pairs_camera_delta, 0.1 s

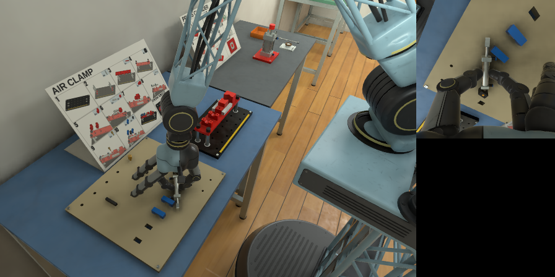R -94 140 810, -10 73 67, -99 1 -16, 11, tips 0 -18 176, 30 120 161, 0 16 178, -30 121 160. Camera 1547, 5 -73 -68

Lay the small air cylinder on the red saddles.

position x=+2 y=+1 z=+0 rotation rx=+0.1 ry=-1.4 rz=-1.4 grip=-11 thumb thumb_x=+0 thumb_y=+3 thumb_z=-1 index index_x=+0 index_y=-6 index_z=+4 middle middle_x=+0 middle_y=-5 middle_z=-2 ring ring_x=+0 ring_y=-8 ring_z=+6
